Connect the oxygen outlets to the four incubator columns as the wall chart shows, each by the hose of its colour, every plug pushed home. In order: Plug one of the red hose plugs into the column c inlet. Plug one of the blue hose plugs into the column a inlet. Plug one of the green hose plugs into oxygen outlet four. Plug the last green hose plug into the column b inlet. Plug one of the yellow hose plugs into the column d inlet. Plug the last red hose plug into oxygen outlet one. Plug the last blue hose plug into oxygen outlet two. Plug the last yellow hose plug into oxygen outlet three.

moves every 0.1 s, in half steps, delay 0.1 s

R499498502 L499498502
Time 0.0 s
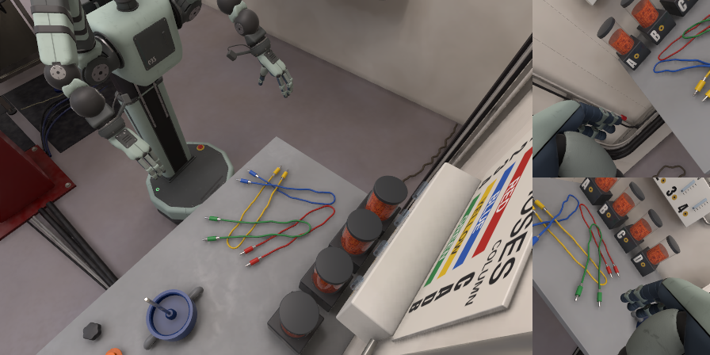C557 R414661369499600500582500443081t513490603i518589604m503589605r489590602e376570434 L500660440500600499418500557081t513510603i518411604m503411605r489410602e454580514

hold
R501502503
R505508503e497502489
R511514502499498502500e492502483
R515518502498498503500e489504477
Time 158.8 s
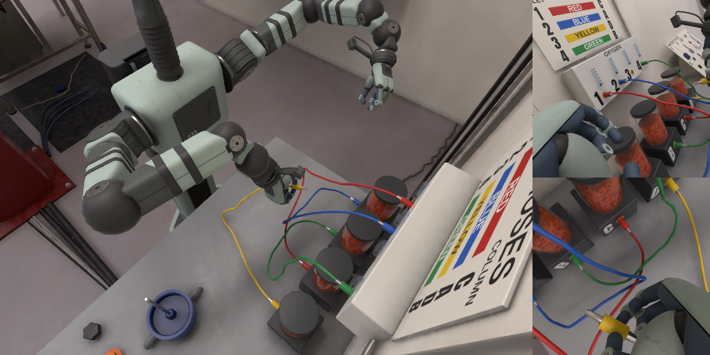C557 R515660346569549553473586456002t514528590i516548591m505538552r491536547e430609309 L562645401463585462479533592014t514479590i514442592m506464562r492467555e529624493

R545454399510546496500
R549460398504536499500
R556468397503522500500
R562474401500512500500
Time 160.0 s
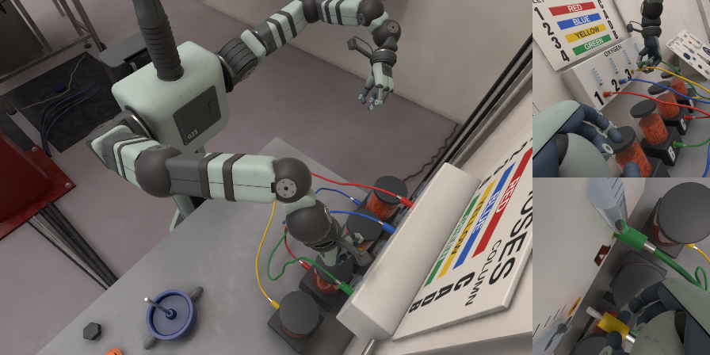C557 R539649305582546534463588470002t515528589i516548591m505538552r491537547e449606325 L562644401463585461479533592014t514479590i514442592m506464562r492467555e529624493

hold
hold
hold
hold
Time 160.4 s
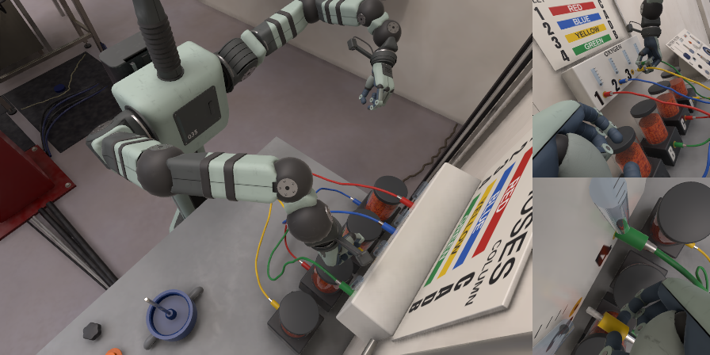C557 R540649305582546534463588470002t515528589i516548591m505538552r491537547e450606325 L562645401463585461479533592014t514479590i514442592m506464562r492467555e529624493

hold
hold
R497500500
R500500500
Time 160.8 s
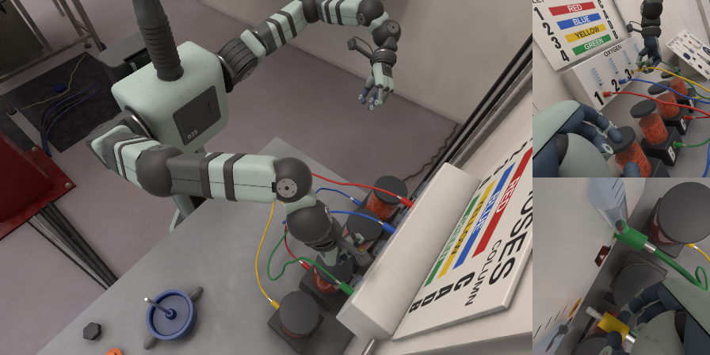C557 R540649305582546534463588470002t515528589i516548591m505538552r491537547e450606325 L562645401463585461479533592014t514479590i514442592m506464562r492467555e529624493

R503500500
R506500500
R504500499
R503500497
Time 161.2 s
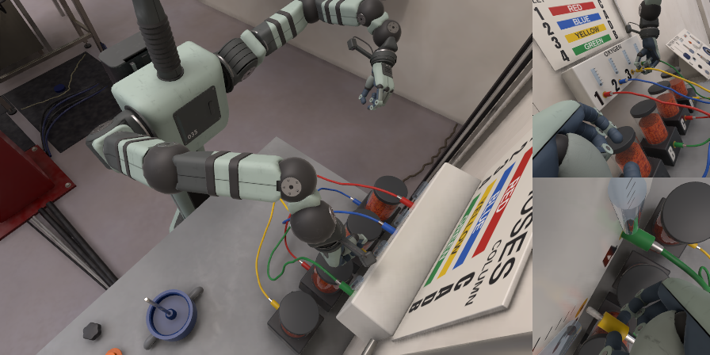C557 R542649304582546534463588470002t515528589i516548591m505538552r491537547e452607328 L562645401463585461479533592014t514479590i514442592m506464562r492467555e529624493

R503500495
R500500494
R499500493t503516492
R498498491
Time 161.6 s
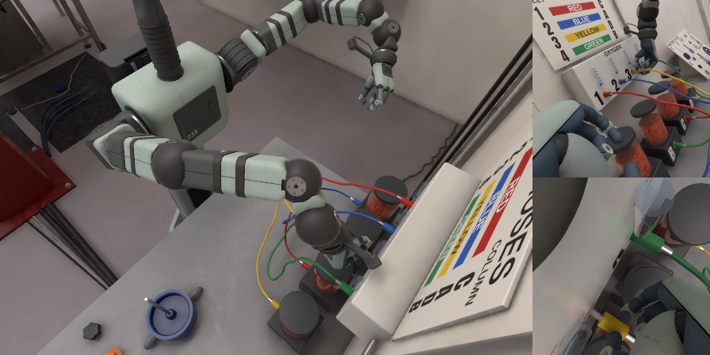C557 R543649303582546534463588470002t515528590i516548591m505538552r491537547e455608330 L562645401463585461479533592014t514479590i514442592m506464562r492467555e529624493

hold
R496498495
R496500495
R496500495
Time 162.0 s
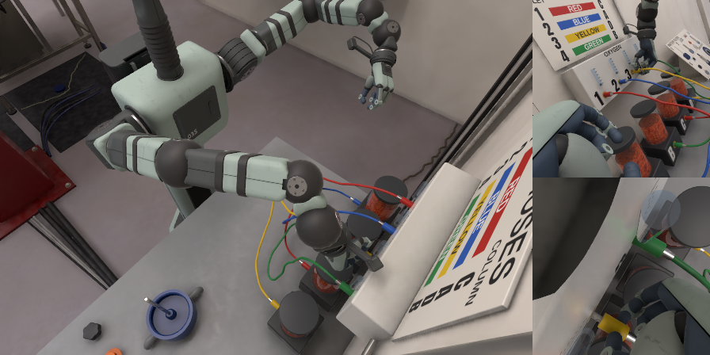C557 R543648303582546534463588470002t514528590i516548591m505538552r491537547e456609331 L562645401463585461479533592014t514479590i514442592m506464562r492467555e529624493

hold
hold
hold
R500498494
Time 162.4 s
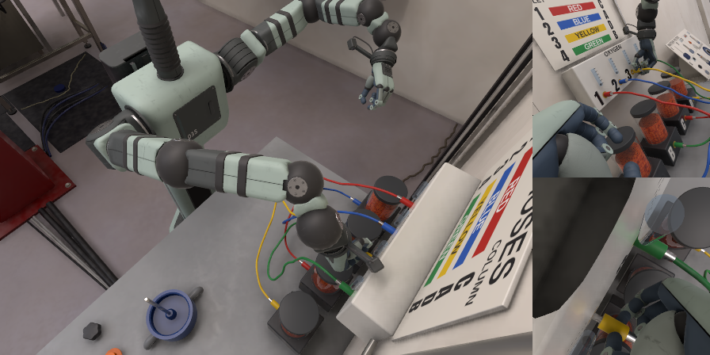C557 R543648302582546534463588470002t514528590i516548591m505538552r491537547e456609331 L562645401463585461479533592014t514479590i514442592m506464562r492467555e529624493

R505498490
R506498489
R508498488
R509500486
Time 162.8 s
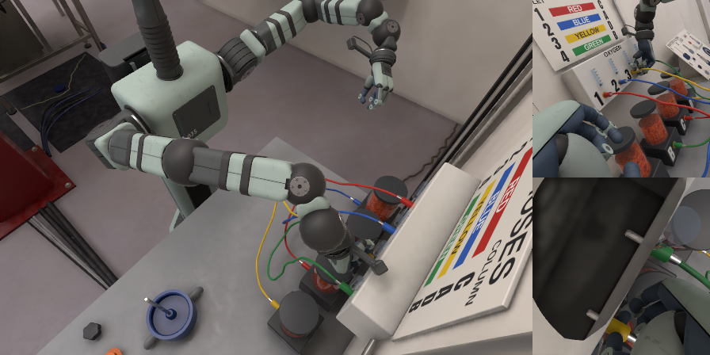C557 R545648301582546534463588470002t514528589i516548591m505538552r491537547e459611333 L561644401463585461479533592014t514479590i514442592m506464562r492467555e529624493

R509502486
R506500489
Rt506515493
hold
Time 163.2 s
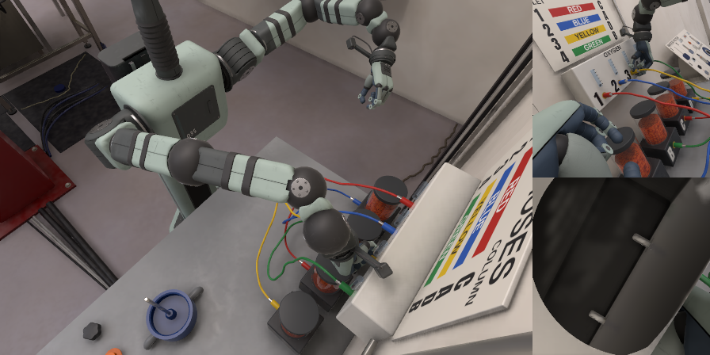C557 R546648301582546534463588470002t512529589i516548591m505538552r491537547e460613334 L561644401463585461479533592014t514479590i514442592m506464562r492467555e529624493

hold
R499500496t504508497i502491496
R494500500t500501500i500499500
R493500501500500500500t500499500i499500500
R491500502i499500500
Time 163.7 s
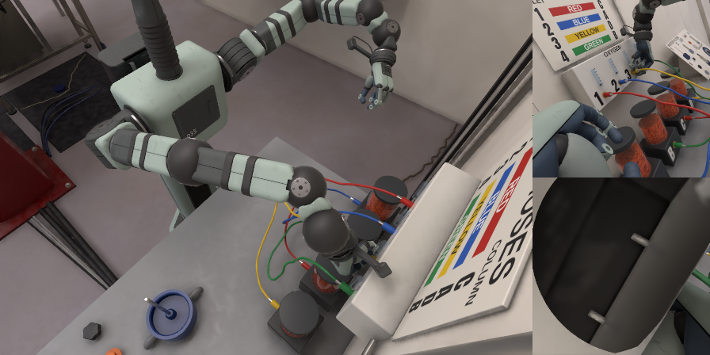C557 R545648300582546534463588470003t512527590i516549592m505538552r491537547e459612333 L562645401463585462479533592014t514479590i514442592m506464562r492467555e529624493

Rt501500499i500501499
Rt500499499
R491498502t499495500i499505499m500500501
R490498501t500492502i498509500m500499505r500499504
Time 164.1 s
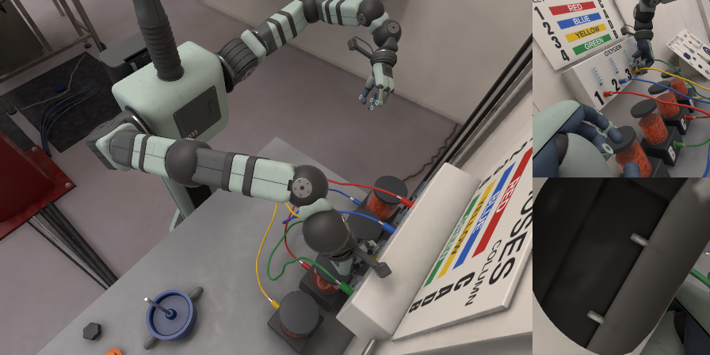C557 R545648301582546534463588470006t512526589i516551591m505538552r491537547e459611333 L562645401463585461479533592014t514479590i514442592m506464562r492467555e529624493

R485494498t501493501i499507500m500498506
R479490497t502498500m500499506r500499504
R469482495t502501500m500500505r500499504
R461474495t501502500i500499500r501499504
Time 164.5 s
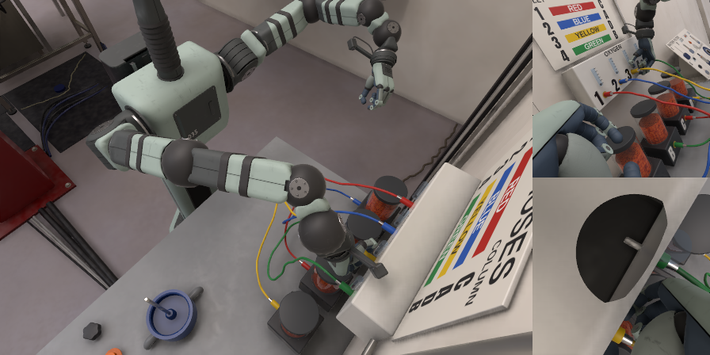C557 R543647300582546534463588470015t513519590i514558591m505536559r491535551e456608331 L562645401463585461479533592014t514479590i514442592m506464562r492467555e529624493

R461472495m500501502r501499503
R466474495
R479484497m500500501
R489494499
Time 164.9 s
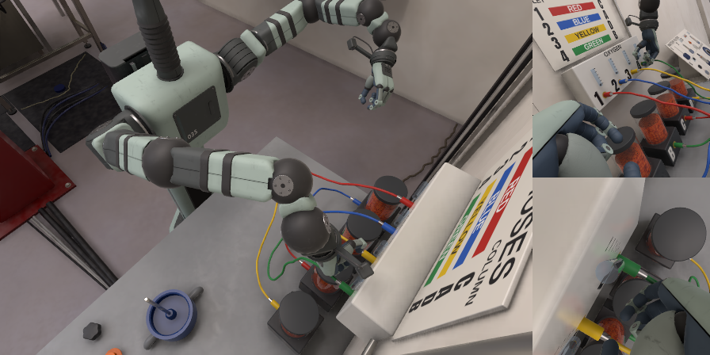C557 R536641299582546534463588470014t514521590i514557591m505537562r492534555e451604328 L562644401463585461479533592014t514479590i514442592m506464562r492467555e529624493

hold
Ri500501500
hold
hold
R493500501
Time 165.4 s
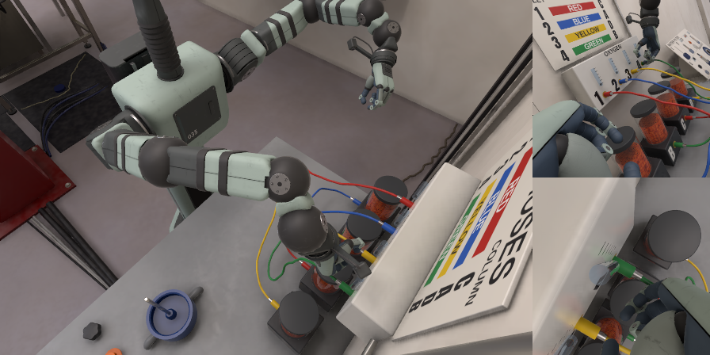C557 R536641298582546534463588470014t514521590i514558591m505536562r492534555e451603328 L562645401463585461479533592014t514479590i514442592m506464562r492467555e529624493

hold
R493500501i499500501
hold
hold
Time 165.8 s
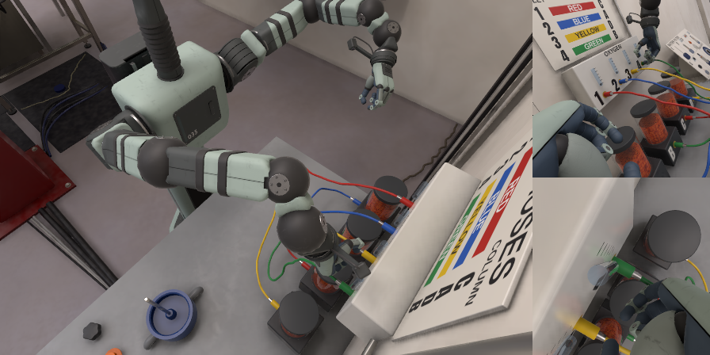C557 R536641298582546534463588470014t514521590i514558592m505536562r492534555e450603328 L562645401463585461479533592014t514479590i514442592m506464562r492467555e529624493

hold
R484498509497494503500
R471498515491486505500
R448498522485472510500i500501499
R430500527478460514500
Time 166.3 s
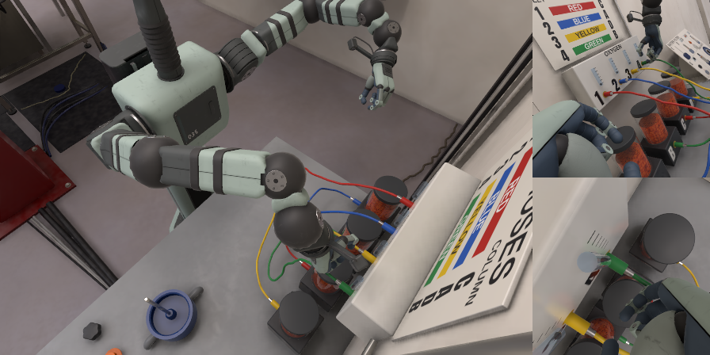C557 R531641301576552540463584461014t514521590i514558592m505536562r492534555e445600326 L562645401463585461479533592014t514479590i514442592m506464562r492467555e529624493

R419500526472450517500
R415502521466444516500
R416502513462440515500i500499500
R417504506461438510500
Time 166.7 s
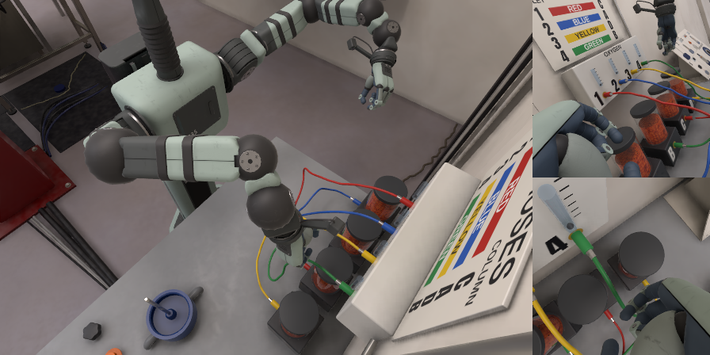C557 R513642306551570550477567430014t514521590i514558591m505536562r492534555e432591323 L562645401463585461479533592014t514479590i514442592m506464562r492467555e529624493

R419504496460438503500
R421504489459438499500
R422504484461440495500
R422504481462440490500
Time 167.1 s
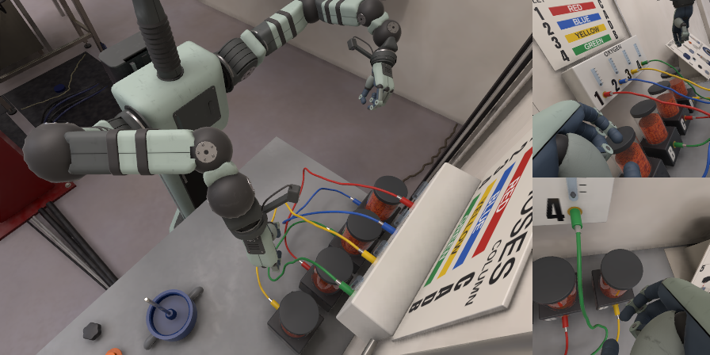C557 R496644304529585545513543410014t514521590i514557591m505536562r492534555e412586319 L562645401463585461479533592014t514479590i514442592m506464562r492467555e529624493

R424504477463438485500
R427504474466438479500
R431506473469438477500
R434506473472438474500e383586464
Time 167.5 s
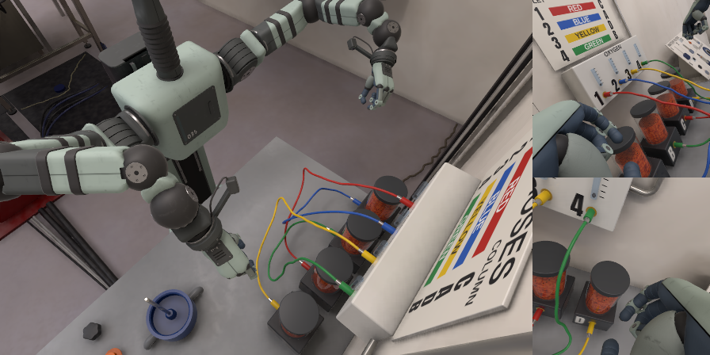C557 R481645298524591533557515419014t514521590i514557591m505536562r492534555e387594313 L562645401463585461479533592014t514479590i514442592m506464562r492467555e529624493

R438504472476438470500e396614461
R443502468479436467500e409624469
R448502468484436466500
R452500470487438467500
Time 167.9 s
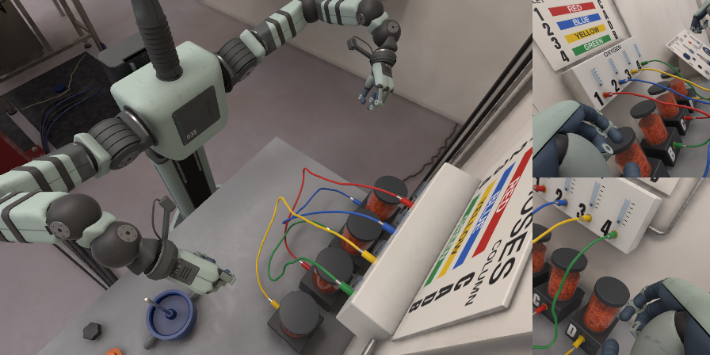C557 R469646292531590532587487453014t514521590i514557591m505536562r492534555e367617307 L562644400463585462479533592014t514479590i514442592m506464562r492467555e529624493

R459496475491442471500
R465494478495450476500
R476492484497462484500
R482494489499476493500
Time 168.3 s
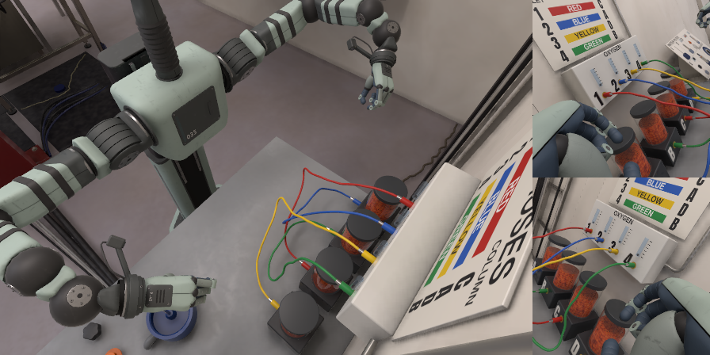C557 R462645287534585539594468487014t514521590i514557591m505536562r492534555e364624307 L562645401463585462479533592014t514479590i514442592m506464562r492467555e529624493

R490494495500488497500
hold
hold
hold
hold
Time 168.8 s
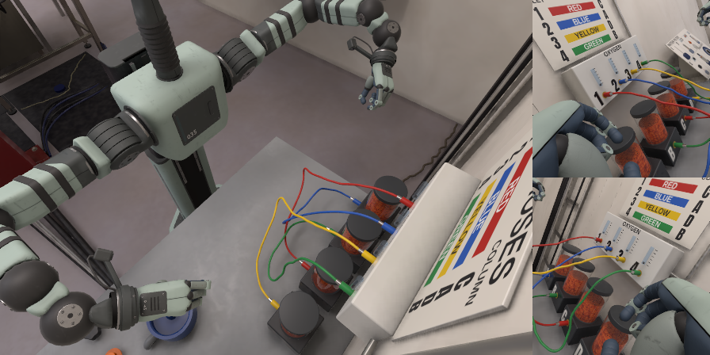C557 R461644286533585541594467492014t514521590i514557591m505536562r492534555e365623307 L562644401463585462479533592014t514479590i514442592m506464562r492467555e529624493

hold
R503500503
hold
R503500503
hold
